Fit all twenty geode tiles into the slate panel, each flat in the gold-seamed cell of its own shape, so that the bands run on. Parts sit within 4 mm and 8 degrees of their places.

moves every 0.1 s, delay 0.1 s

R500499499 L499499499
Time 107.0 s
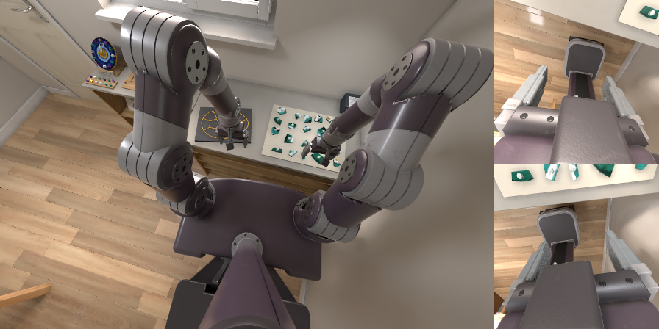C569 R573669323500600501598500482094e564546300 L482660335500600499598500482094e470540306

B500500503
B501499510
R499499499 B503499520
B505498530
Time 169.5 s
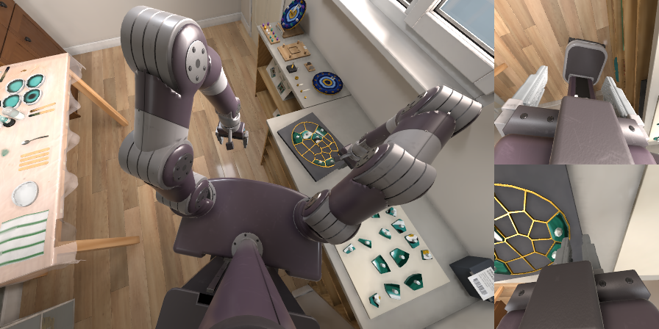C569 R610690322500600501547501412021e593569300 L482660335500600499598500482094e470540306

R531499443500502499500
R531499444
R531499444499501499500
R531500444499502500500
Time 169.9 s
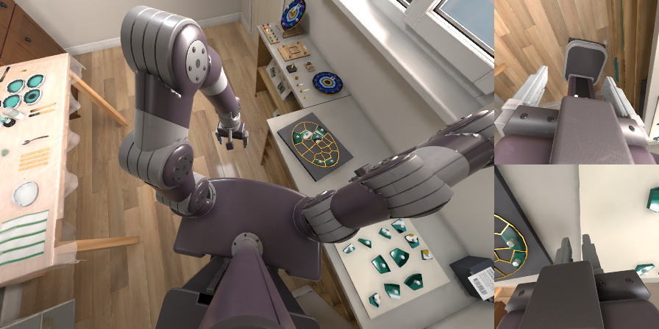C569 R625690296500600501544501410021e603568284 L482660335500600499598500482094e470540306

R531500443499502500500
R532499443499502499500
R531499443
R531499443499502499500
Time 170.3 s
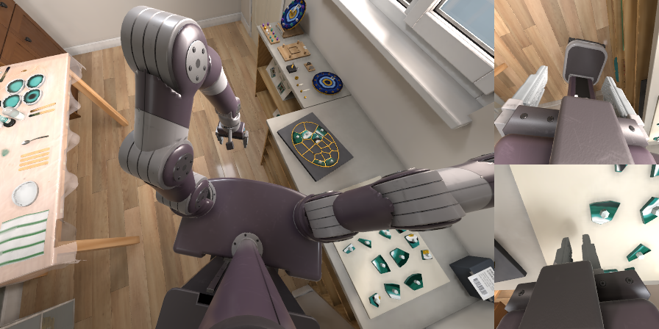C569 R638690272499600501542501409021e610569267 L482660335500600499598500482094e469540306

R530501446
R529505449
R524510458499501500500
R516513471
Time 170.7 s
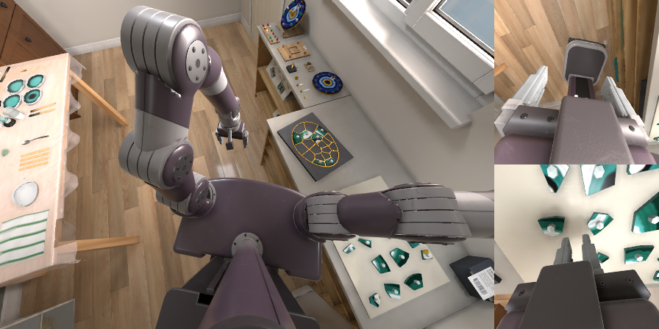C569 R650691250500600501540501408021e615574252 L482660335500600499598500482094e470540307

R508512484499501499500
hold
hold
R500499500
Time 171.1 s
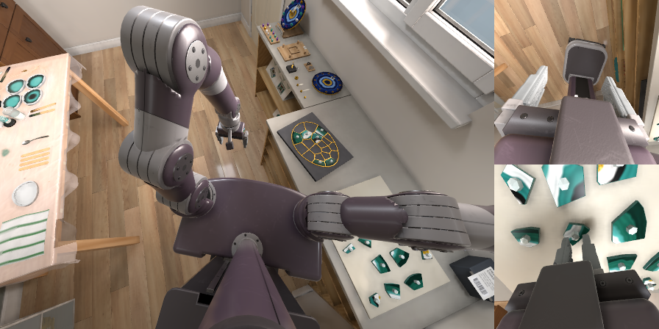C569 R654696242500600500539501408021e617580247 L482660335500600499598500482094e469540307

hold
R501503501
R501510503500499500500
R501514503
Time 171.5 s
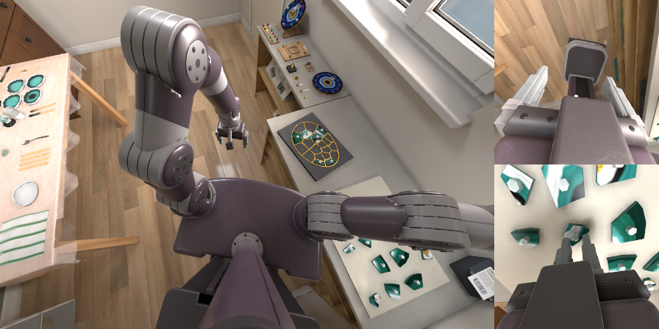C569 R655696242500600500539500408021e618580247 L482660335500600499598500482094e469540307

R500513502
R499508501
hold
hold
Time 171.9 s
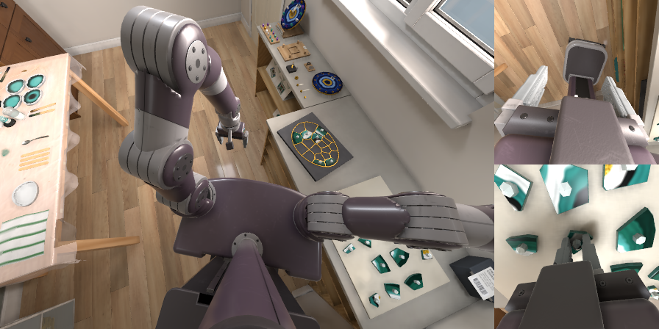C569 R655702243500600500540500408021e619585247 L482660335500600499598500482094e469540307

hold
hold
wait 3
R500499500500500499479
hold
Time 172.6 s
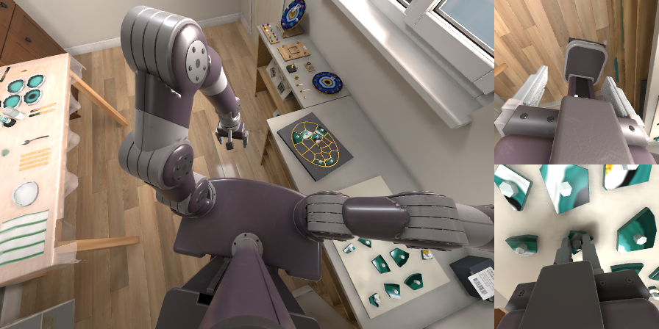C569 R655702243500600500540500408021e619585247 L482660335500600499598500482094e469540307

R499499500
hold
R499493500
R499482500
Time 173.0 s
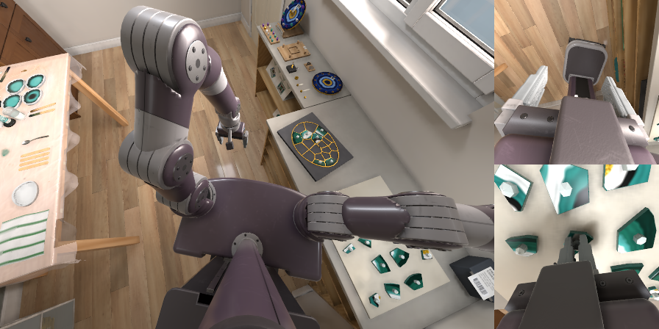C569 R655702243500600500540500408012e619585247 L482660335500600499598500482094e469540307

R498474504500498500500
R495474510500494501500
R491479521500487501500
R487486535500480500500
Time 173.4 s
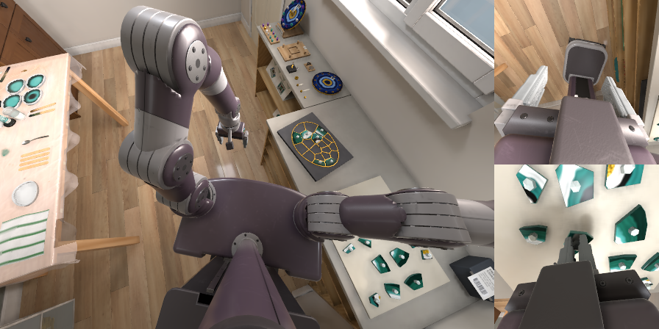C569 R654692246500600500545500411012e617578249 L482660335500600499598500482094e469540307

R483492547500474500500
R479496553500469501500
R478498556501467501500
R478499557501467500500
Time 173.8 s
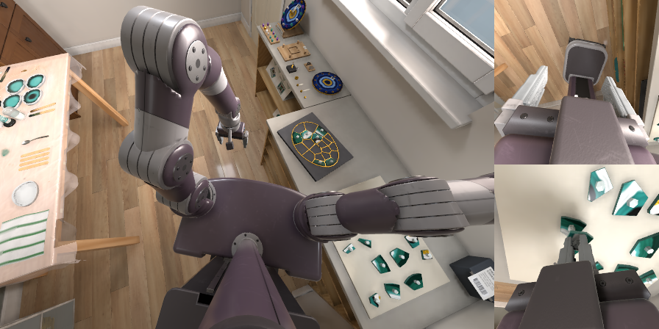C569 R647689266500600499576499435012e614572261 L482660335499600499598500482094e469540306

R479499557501467500500
R478500557501467501500
R478500557501467501500
R479499557501467500500
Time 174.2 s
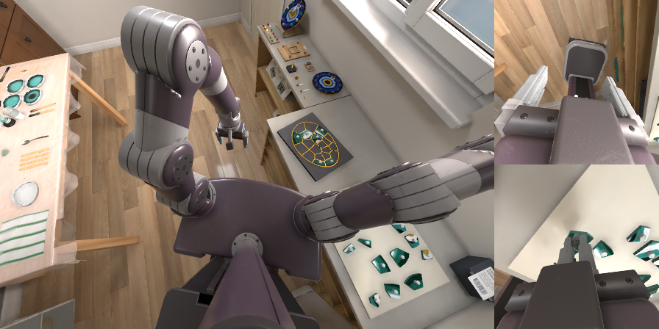C569 R639690290500600499597500477012e609571277 L482660335499600499598500482094e470540306

R479499557501467500500
R478500557501467501500
R478500557501466501500
R479499557501466500500
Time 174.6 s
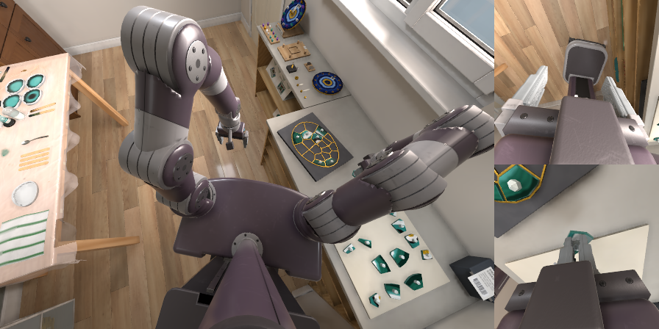C569 R631690314500600499597500525012e603572292 L482660335500600499598500482094e470540306

R479499557501467500500
R479499558501467501500
R479501556501468501500
R481503552501470501500
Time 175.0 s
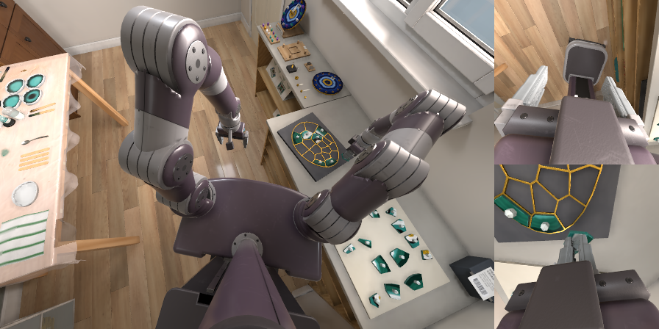C569 R622689338500600499574501567012e595576306 L482660335500600499598500482094e470540306

R484506542502476500500
R489508528502483500500
R494510515501491500500
R498511506
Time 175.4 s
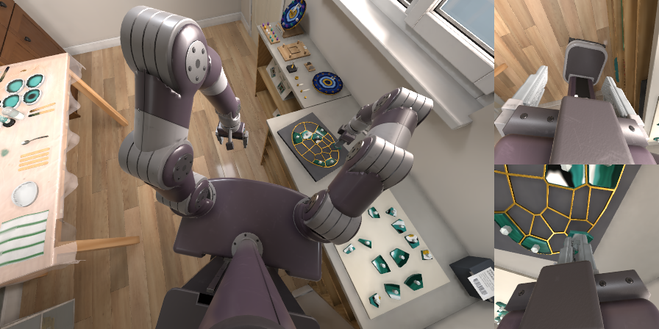C569 R616692353500600499550500586012e590583315 L482660335500600499598500482094e470540306

R499509501
hold
hold
hold
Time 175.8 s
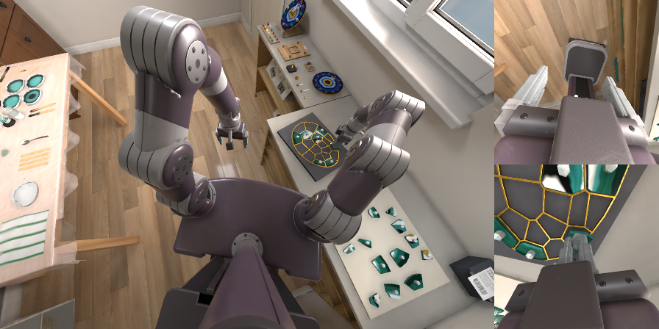C569 R616696354500600500550500587012e590586316 L482660335500600499598500482094e470540306

hold
hold
R500499498
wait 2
R499499499500499500500
hold
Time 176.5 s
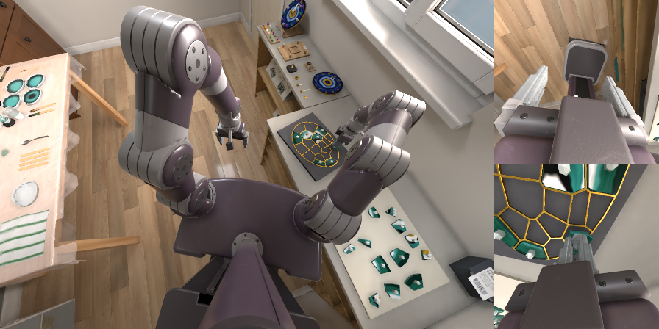C569 R616696354500600500550500587012e590586316 L482660335500600499598500482094e470540306

hold
R498502499
R497506498500499500500
R497507498
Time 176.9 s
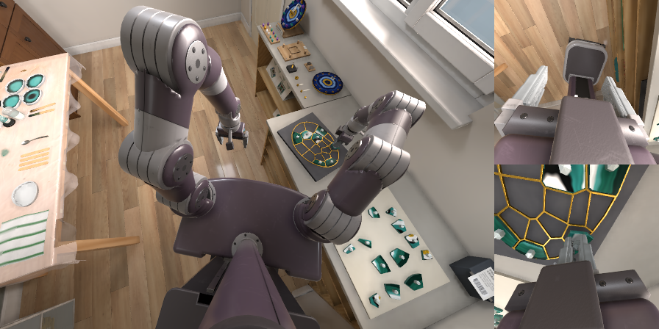C569 R616696354500600500549500587012e590587316 L482660335500600499598500482094e470540306

R499506499
R500505500
R500504500
hold
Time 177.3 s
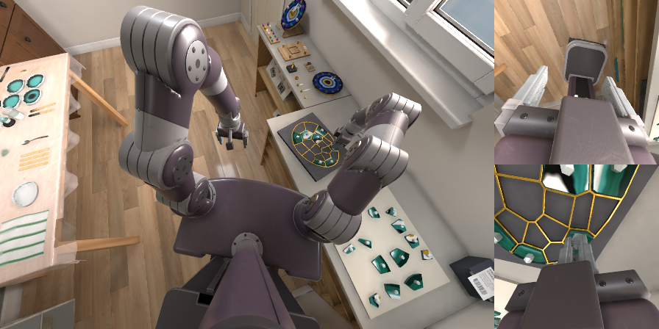C569 R616699353500600499548501588012e591589317 L482660335500600499598500482094e470540306

R499500499
hold
hold
R499500499500500500510
R499500499500500500509
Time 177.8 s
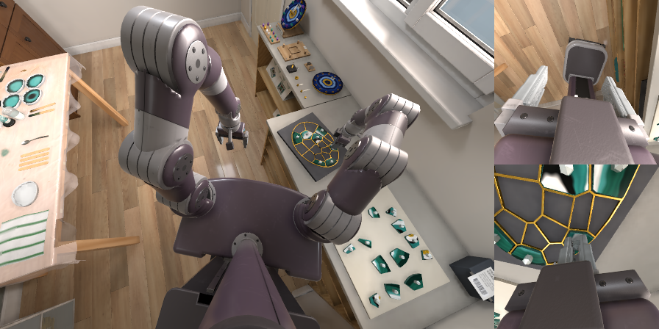C569 R616700353500600500548500588012e591589317 L482660335500600499598500482094e470540306

hold
hold
R499492499
R499482500
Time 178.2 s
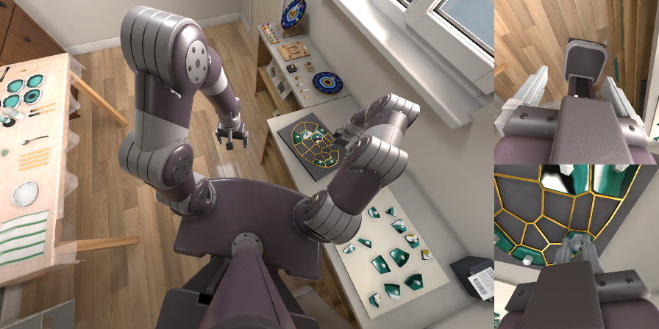C569 R616700353500600500548500588021e591590317 L482660335500600499598500482094e470540306

R501477497
R504480491
R511486480500501500500
R519490468500503500500
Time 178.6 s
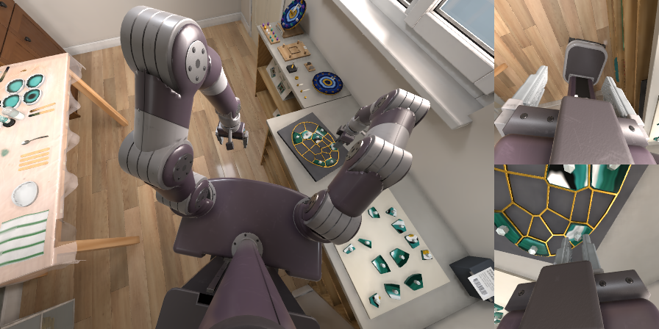C569 R617693352500600500548500588021e590583315 L482660335500600499598500482094e470540306

R526494458500504500500
R529497452500504500500
R531499449500504500500
R531499448499504500500
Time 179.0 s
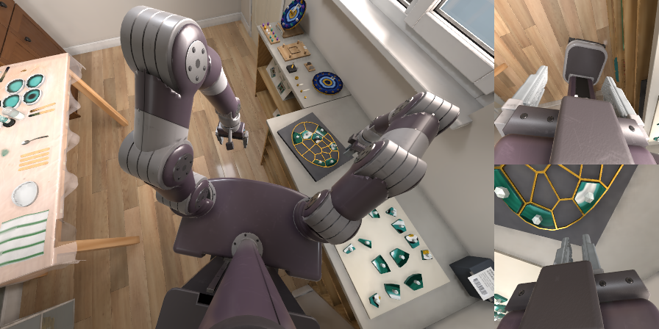C569 R627690336500600500552499585021e597578306 L482660335500600499598500482094e470540306

R531499449499504500500
R531499449499504500500
R531499448500505499500
R531499448500505499500
